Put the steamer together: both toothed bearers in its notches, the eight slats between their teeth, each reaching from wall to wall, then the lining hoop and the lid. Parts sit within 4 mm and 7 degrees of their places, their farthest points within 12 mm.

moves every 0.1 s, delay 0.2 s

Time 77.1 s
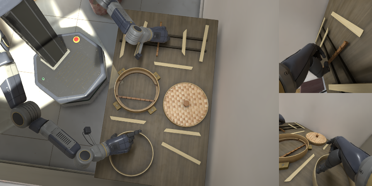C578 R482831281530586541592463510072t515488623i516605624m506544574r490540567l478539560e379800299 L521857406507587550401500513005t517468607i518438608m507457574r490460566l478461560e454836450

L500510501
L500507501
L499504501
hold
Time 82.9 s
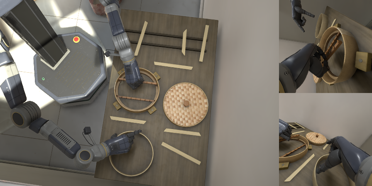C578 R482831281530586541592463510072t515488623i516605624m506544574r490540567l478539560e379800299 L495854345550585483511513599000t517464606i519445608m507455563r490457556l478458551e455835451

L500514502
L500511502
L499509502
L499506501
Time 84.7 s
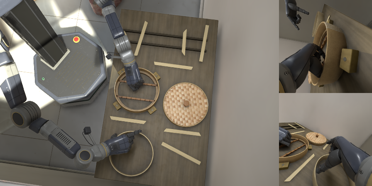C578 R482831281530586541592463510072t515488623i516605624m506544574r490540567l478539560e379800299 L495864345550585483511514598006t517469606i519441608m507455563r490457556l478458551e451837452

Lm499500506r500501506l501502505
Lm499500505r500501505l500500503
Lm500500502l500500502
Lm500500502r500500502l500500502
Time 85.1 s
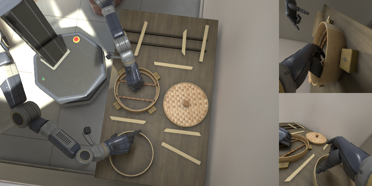C578 R482831281530586541592463510072t515488623i516605624m506544574r490540567l478539560e379800299 L495864345550585483511514598005t517468606i518438608m506456571r490459562l479461557e451837452

L499498501t500504500i500497500r500500502
L499495501500499500500r500500501
L500490500500497501500
L499485500500495501500
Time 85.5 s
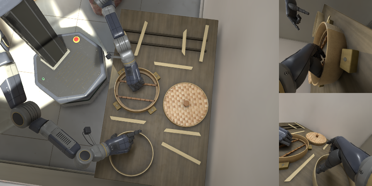C578 R482831281530586541592463510072t515488623i516605624m506544574r490540567l478539560e379800299 L495862345550585483510514599010t517471606i518435608m506457574r490460566l478461559e451837452

L499482501501492502500
L498479504501488503500
L497479507501486504500
L495482512501484505500
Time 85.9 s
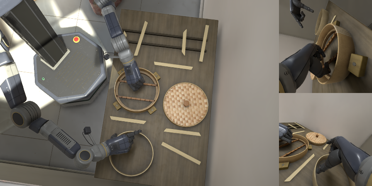C578 R482831281530586541592463510072t515488623i516605624m506544574r490540567l478539560e379800299 L495855346549587490498513599011t517472606i518435608m506457574r490460566l478461559e452836449

L493486517501483505500
L492491521501482504500
L492494524501482504500
L491495526500483505500
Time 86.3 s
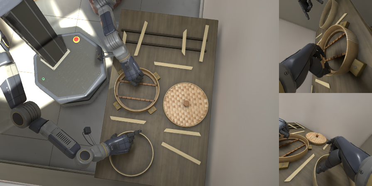C578 R482831281530586541592463510072t515488623i516605624m506544574r490540567l478539560e379800299 L492849353543590503472511595011t517472606i518435608m506457574r490460566l478461559e450838446

L490495526499483505500e490505502
L490496527500483505500
L491497527500483505500
L491498526499482505500
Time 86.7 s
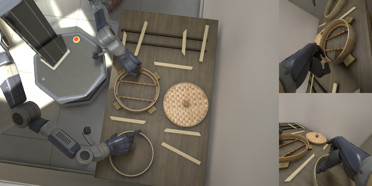C578 R481831281530586541592463510072t515488623i516605624m506544574r490540567l478539560e379800299 L487847366533594513444508583011t517472606i518435608m506457574r490460566l478461559e444841447

L491500526499482505500
L491502527498483504500
L491504527498483504500
L491505527498483504500
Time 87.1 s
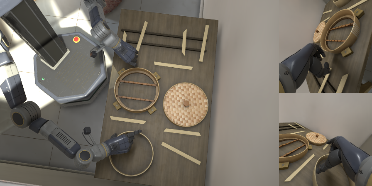C578 R482831281530586541592463510072t515488623i516605624m506544574r490540567l478539560e379800299 L483848376523596517426506567011t517472606i518435608m506457574r490460566l478461559e436843448

L491505527498483504500
L491506527497482504500
L491507526497482504500
L491507524497483503500
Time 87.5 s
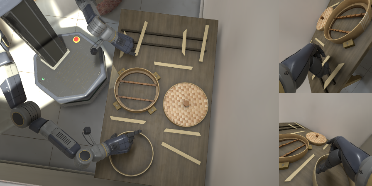C578 R481831281530586541592463510072t515488623i516605624m506544574r490540567l478539560e379800299 L478851389511598517409503542011t517472606i518435608m506457574r490460566l478461559e424846450

L493508521497485503500
L495508517497488502500
L496507512498491501500
L498506507499494501500
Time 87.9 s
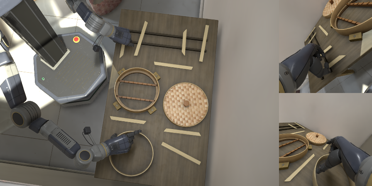C578 R481831281530586541592463510072t515488623i516605624m506544574r490540567l478539560e379800299 L476854397504599514403501523011t517472606i518435608m506457574r490460566l478461559e411846450

L499504504500496501500
hold
hold
hold
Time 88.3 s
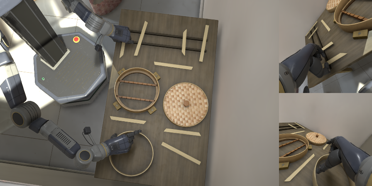C578 R482831281530586541592463510072t515488623i516605624m506544574r490540567l478539560e379800299 L475856399502599514401500517011t517472606i518435608m506457574r490460566l478461559e409846450

L499503501
L500506501499501500500
L500510501
L500513500
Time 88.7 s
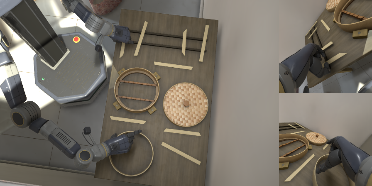C578 R481831281530586541592463510072t515488623i516605624m506544574r490540567l478539560e379800299 L475857398502599513402500517011t517472606i518435608m506457574r490460566l478461559e407845450

L499513500
L499511501
L500507501
L500504501
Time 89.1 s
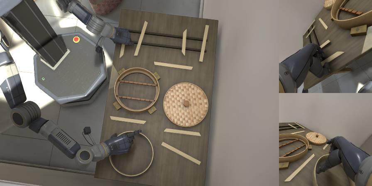C578 R481831281530586541592463510072t515488623i516605624m506544574r490540567l478539560e379800299 L475863398502599513402500518011t517472606i518435608m506456574r490460566l478461559e401844450

Le495499498
hold
hold
Lt500496500i500504500
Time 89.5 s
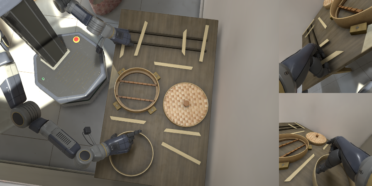C578 R481831281530586541592463510072t515488623i516605624m506544574r490540567l478539560e379800299 L475864398502599513402500518011t517472606i518435608m506457574r490460566l478461559e399844450

Lt500495500i500505500
Li500505500
Lt500497500i501505500
Lt500503499i500501499
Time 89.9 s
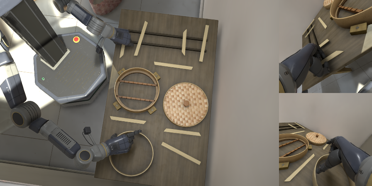C578 R481831281530586541592463510072t515488623i516605624m506544574r490540567l478539560e379800299 L475864398502599513402500518005t517468607i518439608m506457574r490460566l478461559e399844450

Lt500501499i500502498m500500499r500500499l501500499
Li500502498m500500497r500500497l501500498
Lt500498499i500503499l501500497
Lm500500497r500500497
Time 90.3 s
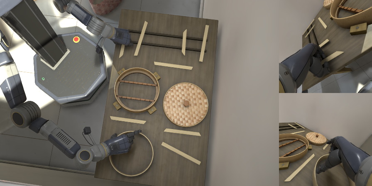C578 R481831281530586541592463510072t515488623i516605624m506544574r490540567l478539560e379800299 L475864398502599513402500518005t517469606i518440607m506457573r490460565l479460559e399844450

Lm500500497l500500498
Lr500499498
hold
hold
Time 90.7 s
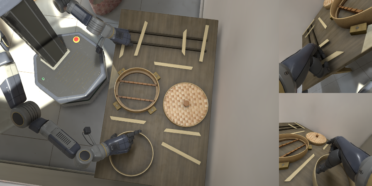C578 R481831281530586541592463510072t515488623i516605624m506544574r490540567l478539560e379800299 L475863398502599513402500518005t517469606i518440608m506456569r490459561l479460556e399844450

hold
L500501501
hold
hold
L500497502500500499500
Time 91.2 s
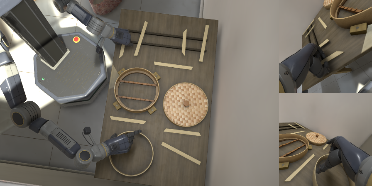C578 R481831281530586541592463510072t515488623i516605624m506544574r490540567l478539560e379800299 L475864398502599513402500518005t517468606i518440608m506457568r490459561l479460556e399844450

L500491501499500498500
L501484498498500497500
L502477495498500495500
L506473488497499493500
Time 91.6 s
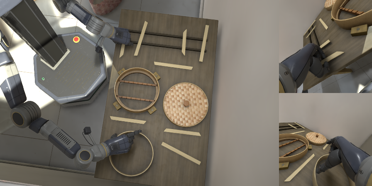C578 R482831281530586541592463510072t515488623i516605624m506544574r490540567l478539560e379800299 L476860398505599512402503518005t517468606i518440608m506457568r490459561l479460556e400844450

L511471480496499491500
L516474471496500489500
L519478464496500488500
L521482459495500488500
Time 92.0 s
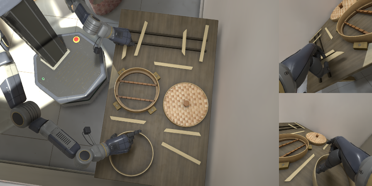C578 R482831281530586541592463510072t515488623i516605624m506544574r490540567l478539560e379800299 L482847387521598506403520516005t517468606i518440608m506457568r490459561l479460556e420846450

L522485456495500488500
L523489456495500488500
L523494456495501488500
L524500455495501488500
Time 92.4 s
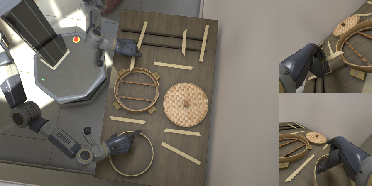C578 R482831281530586541592463510072t515488623i516605624m506544574r490540567l478539560e379800299 L492841369536593501408536514005t517468606i518440608m506457568r490459561l479460556e443841442

L524505455495501487500e523486477
L523509456496501488500e519485477
L522511459496501488500e514485475
L519510465496501490500
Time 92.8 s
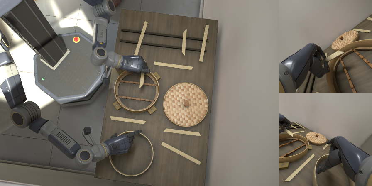C578 R482831281530586541592463510072t515488623i516605624m506544574r490540567l478539560e379800299 L504843347554584495417555512005t517468606i518440608m506457568r490459561l479460556e453834431

L515509472497501492500
L511506481498501494500
L507504490499501497500
L503502496499501499500
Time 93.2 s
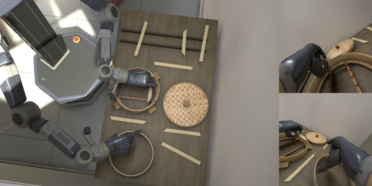C578 R481831281530586541592463510072t515488623i516605624m506544574r490540567l478539560e379800299 L511846335563577491424564511005t517468606i518440608m506457568r490459561l479460556e457829422

hold
hold
hold
L500503502498501500500
L500507503497501500500
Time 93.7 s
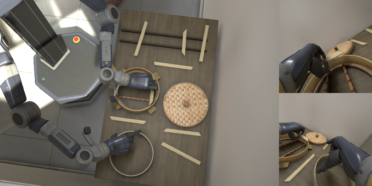C578 R481831281530586541592463510072t515488623i516605624m506544574r490540567l478539560e379800299 L512847334564577490424564511005t517468606i518440608m506457568r490459561l479460556e457829421

L500512503496501501500
L500517503496501501500
L500520502498501500500
L501519501
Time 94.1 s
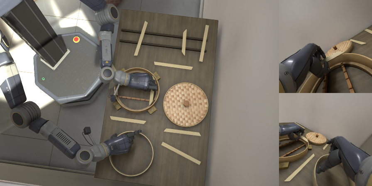C578 R481831281530586541592463510072t515488623i516605624m506544574r490540567l478539560e379800299 L512851334563577486424564509005t517468606i518440608m506457568r490459561l479460556e455831424

L501515501
L500511501
L500506501
L499502501t500499500
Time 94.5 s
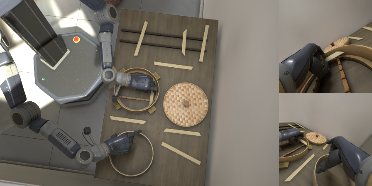C578 R482831281530586541592463510072t515488623i516605624m506544574r490540567l478539560e379800299 L512859334563576485424564509005t517468606i518440608m506457568r490459561l479460556e454831424

Lt500499500i500501500
Lt500501500i500499500
Lt500503501i500498500
Li500498500
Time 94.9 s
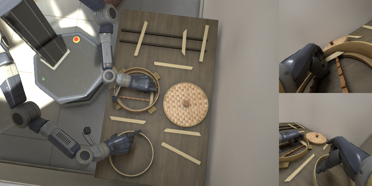C578 R481831281530586541592463510072t515488623i516605624m506544574r490540567l478539560e379800299 L512860334563576485424564509005t518468607i518440608m506457568r490459561l479460556e454832424

Lt500500499i500497500m500500502r500500501l500500501
Lt500499499m500500503r500500502l500500502
Lm500500504r500501503l500501502
Lm500500504r500501503l500500502
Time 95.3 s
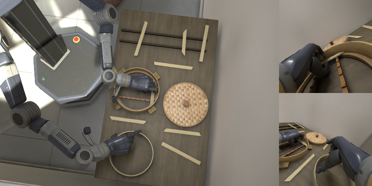C578 R481831281530586541592463510072t515488623i516605624m506544574r490540567l478539560e379800299 L512860334563576485424564509008t517470607i518438608m506457569r490459562l479460556e454832424

Lr500500502l500500502
Lr500500502
hold
hold
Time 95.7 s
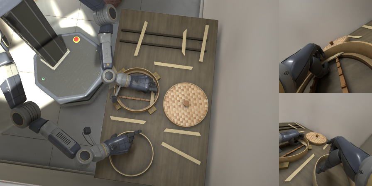C578 R481831281530586541592463510072t515488623i516605624m506544574r490540567l478539560e379800299 L512860334563576485424564509008t518470606i518437608m506457574r490460565l478461559e454832424

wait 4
Re506506506
Re509510509
Re509509509
Re510508509
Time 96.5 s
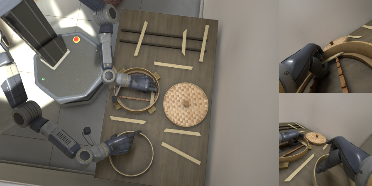C578 R481831281530586541592463510072t515488623i516605624m506544574r490540567l478539560e381803301 L512860334563576485424564509008t518470606i518437608m506457574r490460566l478461559e454832424

Re511507510
R499499502e511506510
Re511504509
Re511504509
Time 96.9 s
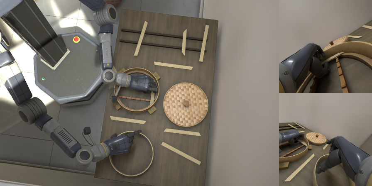C578 R481831281531586541592463510072t515488623i516605624m506544574r490540567l478539560e384807305 L512860334563576485424564509008t518470606i518437608m506457574r490460566l478461559e454832424

Re511502508
hold
hold
R499500502500502500500t500502500i500499500 L500496503500501500500
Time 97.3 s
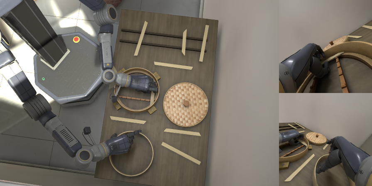C578 R481831281530586541592463510072t515488623i516605624m506544574r490540567l478539560e388809308 L512860334563576485424564509008t518470606i518437608m506457574r490460566l478461559e454832424

R499501503499504501500t500510501i499491501 L500492506500502501500
R498502504499507502500t500512501i500489501 L501487513499504503500
R497503505499510502500t500513499i500485496 L501482520498507504500e500508530
R497506507499513502500t500512493i500486490 L502477528497510505500e495511541
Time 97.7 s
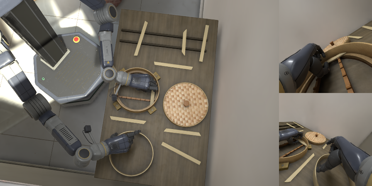C578 R481833282532587538594465503056t515498624i515595625m506544574r490540567l478539560e386812309 L512856338560578481423562512008t518470606i518437608m506457574r490460566l478461559e454833428

R498507509499516503500t500513486i500485483 L503473535496513507500e487513546
R497507509499518504500t501512485i501489487 L504472541496515509500e480513547
R497507509499518504500t501512488i501490492 L505472544496516509500e479509543
R497508509499518504500t501513494i501490498 L506473546496516509500e485503540
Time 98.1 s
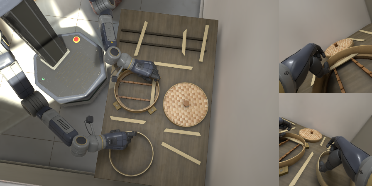C578 R480835284535589529593469483033t516513612i516578609m506544574r490540567l478539560e379823315 L513846351547582468420555523008t518470606i518437608m506457574r490460566l478461559e448839448

R498509508499518504500t501508498i501495500 L506476547497515509500e495496540
R498508508500518504500t501505499i501495500 L506480547498515509500e505487544
R498508509500518504500t500502500i500499500 L505484546498515510500e512480548
R497508508500518504500t500501499i501494498m500500499r500500498l501500499 L504487542498513509500e513477545
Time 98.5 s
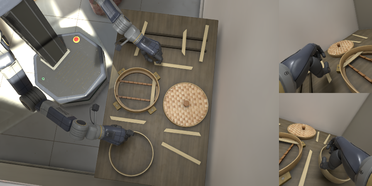C578 R479840288536592517586474455017t517524606i517569608m506544574r490540567l478539560e375830322 L515835372525585453421545541008t518470606i518437608m506457574r490460566l478461559e444838466

R497508508501518504500t500499500i500497500m501500500r500500499l501500500 L503490534499510508500e511477537
R498508508501518504500t500503500 L503494523500507506500
R497509507501518504500t501506499i501495499m500500499r500500499l500500499 L502497514500505504500
R497509506501518503500t501514495i502488494m500500497r500500497l500500497 L500498507
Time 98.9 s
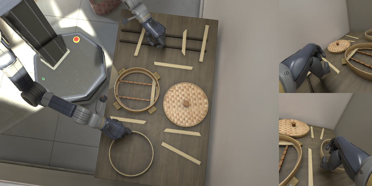C578 R478844291534594509572480433014t517526606i517566608m507544574r490540566l479539560e375834328 L515831385510586449423538551008t518470606i518437608m506457574r490460566l478461559e448829482

R497509506502518504500t500501500i500499500m499500500r500500501l500500501
R497508507502518504500i499505502r500500501l500500501
R497508507502518503500m500500502r500500502
R497508507502518503500m500500501
